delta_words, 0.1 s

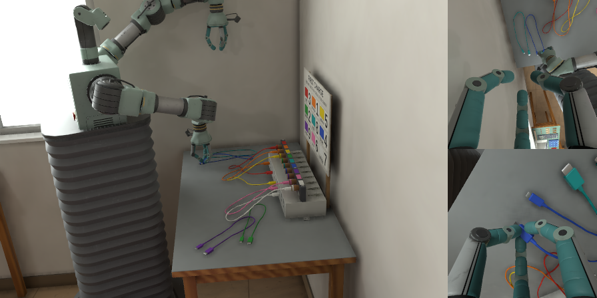R -150 861 1906, 3 100 1, 96 -3 28, 9, tips 0 -10 142, 13 5 144, -13 5 144. L -47 375 2045, 0 100 0, 37 0 -93, 30, tips 0 23 147, 20 -11 147, -20 -11 147. Camera 902, -3 39 92, 100 7 0

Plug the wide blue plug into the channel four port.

R left 5 up 13 near 27 ccw 11 close 9t500506497i484494491m516494491 L right 0 open 1t500500500i501500500m500500500
